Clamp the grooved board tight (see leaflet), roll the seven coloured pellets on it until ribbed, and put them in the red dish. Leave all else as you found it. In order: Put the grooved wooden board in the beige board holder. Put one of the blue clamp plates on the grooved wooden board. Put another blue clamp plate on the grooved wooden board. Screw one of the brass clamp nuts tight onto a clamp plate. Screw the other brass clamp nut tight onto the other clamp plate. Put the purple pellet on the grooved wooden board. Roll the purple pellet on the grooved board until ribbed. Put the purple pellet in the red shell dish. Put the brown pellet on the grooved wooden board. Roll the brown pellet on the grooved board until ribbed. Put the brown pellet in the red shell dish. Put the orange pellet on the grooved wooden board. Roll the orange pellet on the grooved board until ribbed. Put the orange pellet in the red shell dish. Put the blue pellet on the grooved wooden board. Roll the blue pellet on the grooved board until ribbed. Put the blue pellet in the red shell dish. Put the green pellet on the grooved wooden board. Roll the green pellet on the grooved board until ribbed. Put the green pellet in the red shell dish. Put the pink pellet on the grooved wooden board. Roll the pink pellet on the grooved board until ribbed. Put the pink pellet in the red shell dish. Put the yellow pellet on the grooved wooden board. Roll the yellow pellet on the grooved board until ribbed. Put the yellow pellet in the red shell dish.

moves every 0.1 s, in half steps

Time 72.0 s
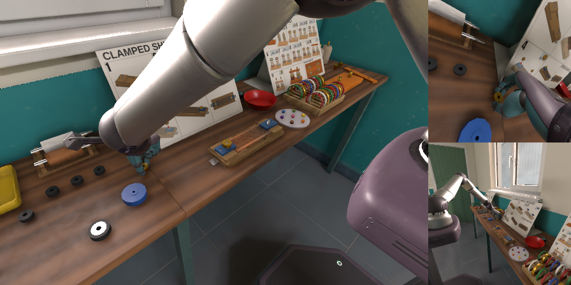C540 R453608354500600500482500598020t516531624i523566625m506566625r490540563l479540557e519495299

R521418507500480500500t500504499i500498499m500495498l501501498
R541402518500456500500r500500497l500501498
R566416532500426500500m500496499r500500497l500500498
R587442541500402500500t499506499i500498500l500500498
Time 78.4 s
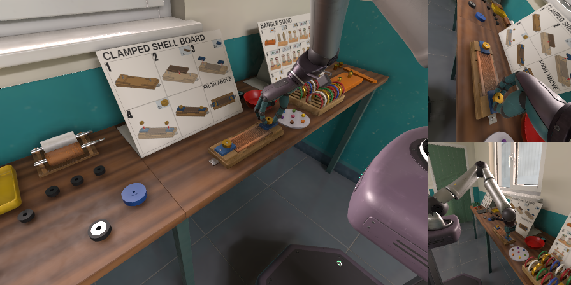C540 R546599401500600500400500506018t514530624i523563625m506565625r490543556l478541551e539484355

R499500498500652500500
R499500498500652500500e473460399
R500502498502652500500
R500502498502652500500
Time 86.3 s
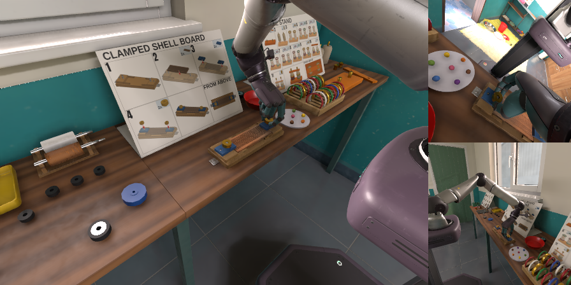C540 R545599401500600500568500426018t514531624i524565625m506563624r491541557l479541552e524499345

R504500499500614502500t502522492i498488496m500492496r499501499
R504500499500640502500i498489497m500492497l500501499
R504498499498648501500i498490497m500493497r499501499
R502498499498652501500
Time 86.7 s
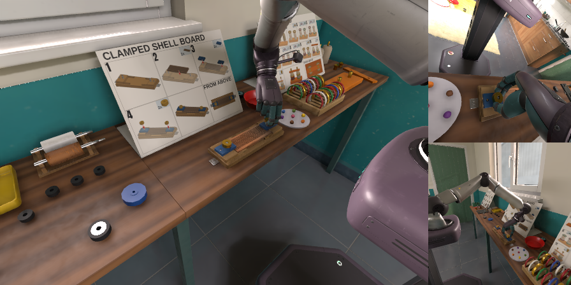C540 R545599401500600501498501400018t512530624i524564625m506563624r490542556l478542551e529500355

R502498499500652502500
R502498499500652502500t506522492m500492497r500502499
R502498499500652502500
R500498498500652502500
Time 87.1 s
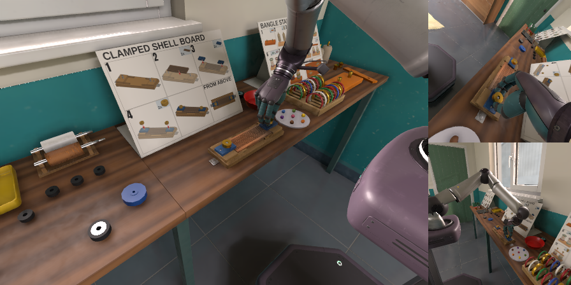C540 R546599401500600500423500436018t513531624i524565625m506563624r490543556l478542551e535494359

R500498498500652502500
R501498496501652502500e501448451
R501498496501654502500
R501498496500654500500e482452418
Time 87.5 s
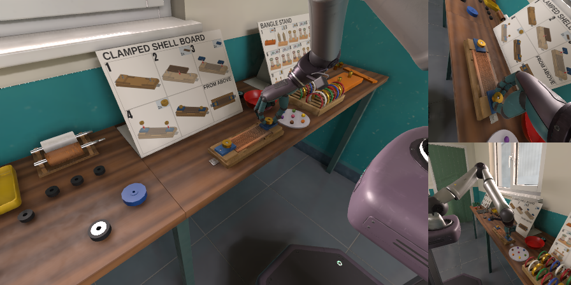C540 R546599401500600500401500516018t513530624i524565625m506563624r490543555l478542551e537486353

R500498498500652500500t505523492i498489497m500492497
R500498498500652500500e471462388
R500498498502652500500
R500498498502652500500
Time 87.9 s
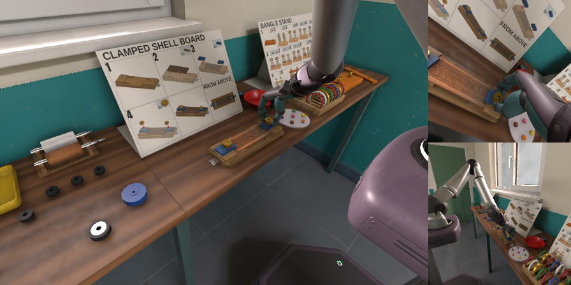C540 R546599401500600500448500585018t514530624i523564625m506563624r490543555l478542551e533479337

R500498498502652500500
R500498498500654500500
R500498498500654500500
R499498498500654500500t505522493i498490497m500494498e479520468
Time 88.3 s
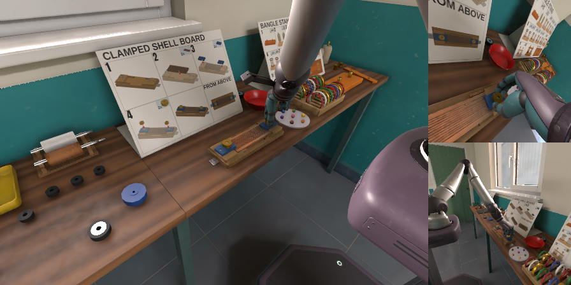C540 R546599401500600500530500595018t514530624i523564625m506562624r490543555l478542551e530477322

R499498498500652500500
R500498500500652500500
R500498500500652500500t505521493i499491497
R500500500500652500500m500494498
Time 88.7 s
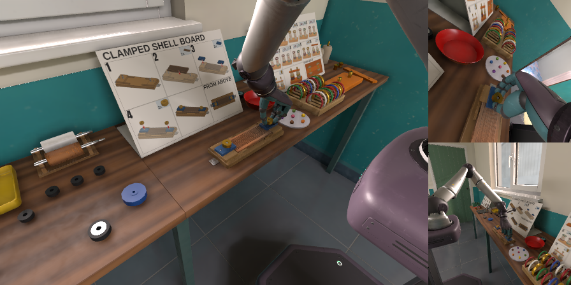C540 R545599401500600501592500539019t514530624i523564625m506563624r490543555l478542551e526483324

R500500500498652500500
R500498500498652501500
R502498500498652501500
R502498500498652501500
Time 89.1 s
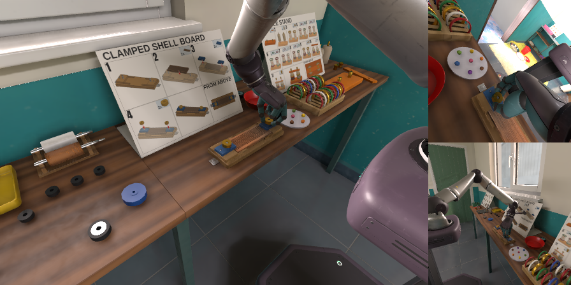C540 R545599401500600501590500456019t514530624i524565625m506563625r490543555l478542551e524493338

R502498500498652501500
R504498501498652501500
R504498501498626501500
R504498501498580501500
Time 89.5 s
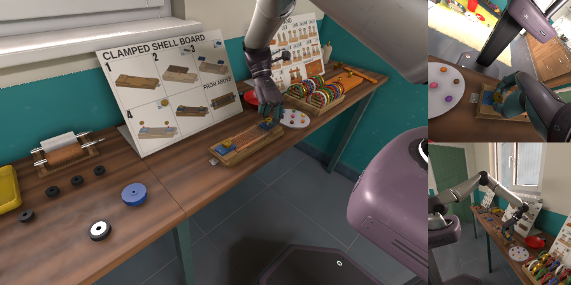C540 R545599401500600501531500405019t514530624i524565625m506563625r490543555l478542551e529497353

hold
R502498499500512502500
hold
hold
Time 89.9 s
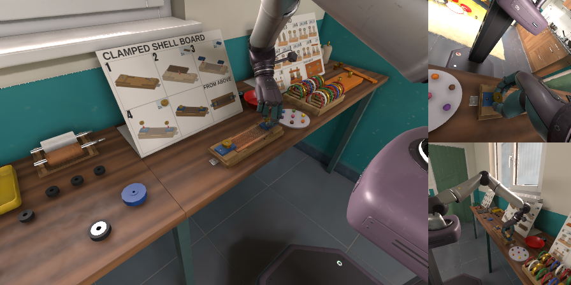C540 R545599401500600500522500402019t514530624i524565625m506563625r490543555l478542551e531497356

Rt504516495i499492498m500495498
Rt501506498i500497499m500498499
Rt500499500i500501500m500501500
Rt500497500i500503500m500503500
Rt500495500i500505500m500505500
Rt501492500i500509500m500510500r500498504l500498504
Ri500505500m500507500l500499503
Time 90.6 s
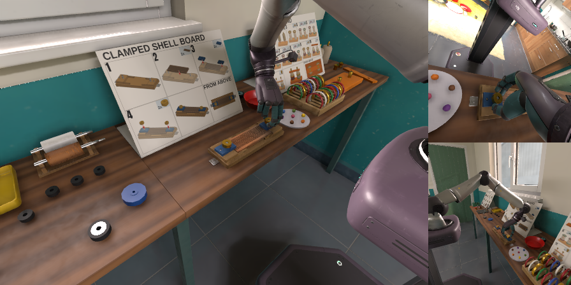C540 R545599401500600500522500402030t514524624i524570625m506569625r490543556l478542551e531497356

Rt501497500r500498507l501498506
R502500500500492500500l500499503
R502500500500452500500r500500502l500500503
R502498499500406500500r500500502l500500502
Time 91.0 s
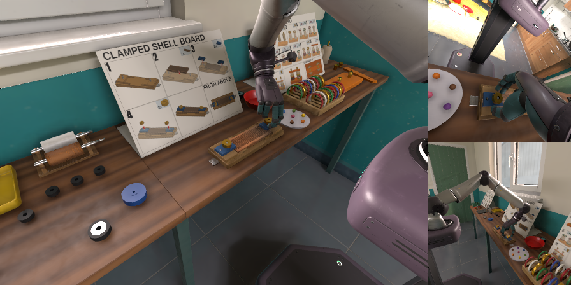C540 R546599401500600500528500404037t515521624i524573625m506573625r490541563l478540557e531497355

R500498498502370500500r500500502
R500498498502354500500
R499498498500350498500r500500502l501500501
R500498498500348498500
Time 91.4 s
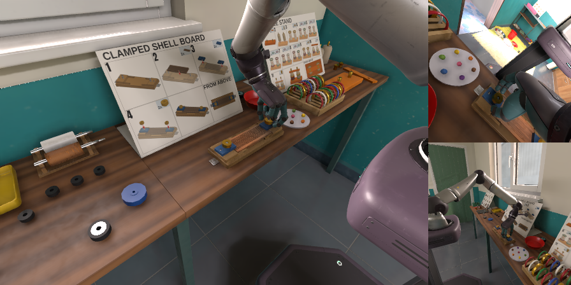C540 R545599401499600500587501450037t515521624i524573625m506573625r490541565l478540558e525494342

R500498498500348498500
R500498498500348498500l500499501
R500498498502348499500
R500498498502348499500
